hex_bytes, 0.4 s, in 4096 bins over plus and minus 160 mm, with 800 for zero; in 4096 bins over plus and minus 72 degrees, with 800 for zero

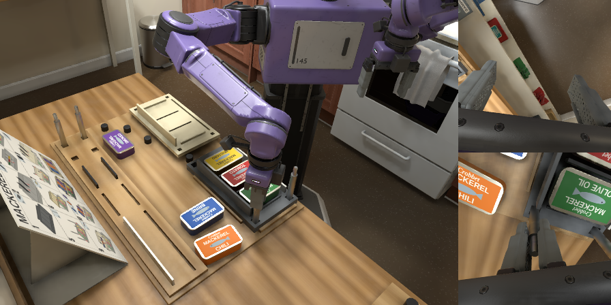R 93 653 568, 0 100 0, 34 0 94, 15. L 403 499 805, 0 100 0, 100 0 4, 94. Base. Camera 757, 3 67 74, 100 -4 0

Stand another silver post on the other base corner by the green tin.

800800800800800800B48800800800800800800000800800800
